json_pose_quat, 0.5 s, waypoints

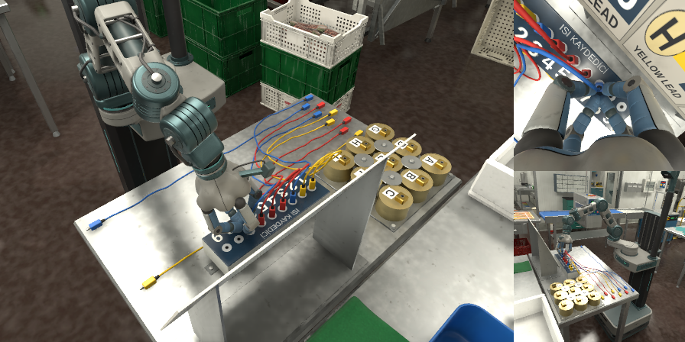R 616 -129 74, 22 20 -95, 2 -98 -20, 8, tips 0 -18 155, 17 0 155, 0 10 151, -8 0 151. Base. Camera 1009 -427 717, -53 46 -71, 66 75 -1
{"arm": {"position": [0.616, -0.129, 0.074], "rotation": [0.102, -0.988, 0.000, -0.113], "gripper": 0.008, "thumb": [0.000, -0.018, 0.155], "index": [0.017, 0.000, 0.155], "middle": [0.000, 0.010, 0.151], "ring": [-0.008, 0.000, 0.151]}, "base": [0.000, 0.000, 0.000]}

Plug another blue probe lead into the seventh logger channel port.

{"arm": {"position": [0.616, -0.129, 0.060], "rotation": [0.101, -0.989, 0.001, -0.107], "gripper": 0.000, "thumb": [0.000, 0.001, 0.143], "index": [-0.013, -0.002, 0.134], "middle": [0.000, -0.011, 0.137], "ring": [0.012, 0.000, 0.137]}}
